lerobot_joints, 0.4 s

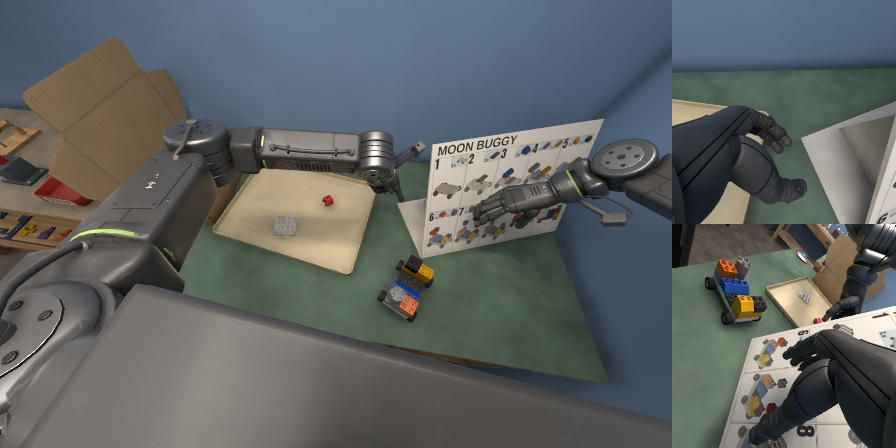R joints 95 66 -109 92 129 -67 -84, 469 -289 138, 0 0 -100, -11 99 0, 80, tips 13 -7 104, 18 85 106, 3 85 106, -11 86 102, -23 82 89. L joints 76 23 -89 102 52 -70 125, 511 -54 127, -9 -59 -80, -83 -40 38, 38, tips 12 -14 104, 20 -65 105, 5 -65 105, -8 -34 55, -18 -33 50. Torso joints 727. Camera 120 14 581, 50 12 -86, 23 -97 0
{"right_j1.pos": 94.6, "right_j2.pos": 65.6, "right_j3.pos": -108.7, "right_j4.pos": 91.7, "right_j5.pos": 129.5, "right_j6.pos": -66.9, "right_j7.pos": -83.8, "right_grip.pos": 99, "right_thumb_x.pos": 13.1, "right_thumb_y.pos": -7.1, "right_thumb_z.pos": 104.3, "right_index_x.pos": 17.7, "right_index_y.pos": 85.3, "right_index_z.pos": 105.5, "right_middle_x.pos": 3.2, "right_middle_y.pos": 85.3, "right_middle_z.pos": 105.7, "right_ring_x.pos": -10.6, "right_ring_y.pos": 85.8, "right_ring_z.pos": 102.2, "right_little_x.pos": -22.6, "right_little_y.pos": 82.4, "right_little_z.pos": 88.6, "left_j1.pos": 76.4, "left_j2.pos": 22.7, "left_j3.pos": -89.5, "left_j4.pos": 102.4, "left_j5.pos": 52.5, "left_j6.pos": -70.4, "left_j7.pos": 125.2, "left_grip.pos": 48, "left_thumb_x.pos": 12.2, "left_thumb_y.pos": -13.7, "left_thumb_z.pos": 104.3, "left_index_x.pos": 19.7, "left_index_y.pos": -64.6, "left_index_z.pos": 105.4, "left_middle_x.pos": 5.0, "left_middle_y.pos": -64.9, "left_middle_z.pos": 105.0, "left_ring_x.pos": -8.1, "left_ring_y.pos": -34.1, "left_ring_z.pos": 55.3, "left_little_x.pos": -18.0, "left_little_y.pos": -33.0, "left_little_z.pos": 49.9, "t1.pos": 726.5}

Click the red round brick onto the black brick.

{"right_j1.pos": 94.6, "right_j2.pos": 65.6, "right_j3.pos": -108.7, "right_j4.pos": 91.7, "right_j5.pos": 129.5, "right_j6.pos": -66.9, "right_j7.pos": -83.7, "right_grip.pos": 99, "right_thumb_x.pos": 13.1, "right_thumb_y.pos": -7.3, "right_thumb_z.pos": 104.6, "right_index_x.pos": 17.7, "right_index_y.pos": 86.0, "right_index_z.pos": 105.5, "right_middle_x.pos": 3.2, "right_middle_y.pos": 85.5, "right_middle_z.pos": 105.7, "right_ring_x.pos": -10.7, "right_ring_y.pos": 86.0, "right_ring_z.pos": 102.2, "right_little_x.pos": -23.3, "right_little_y.pos": 85.3, "right_little_z.pos": 86.8, "left_j1.pos": 72.5, "left_j2.pos": 20.3, "left_j3.pos": -85.9, "left_j4.pos": 108.0, "left_j5.pos": 48.8, "left_j6.pos": -69.9, "left_j7.pos": 137.9, "left_grip.pos": 48, "left_thumb_x.pos": 12.3, "left_thumb_y.pos": -13.3, "left_thumb_z.pos": 104.5, "left_index_x.pos": 19.5, "left_index_y.pos": -64.8, "left_index_z.pos": 105.4, "left_middle_x.pos": 5.0, "left_middle_y.pos": -64.9, "left_middle_z.pos": 104.9, "left_ring_x.pos": -8.1, "left_ring_y.pos": -34.1, "left_ring_z.pos": 55.4, "left_little_x.pos": -17.8, "left_little_y.pos": -33.1, "left_little_z.pos": 49.9, "t1.pos": 726.5}
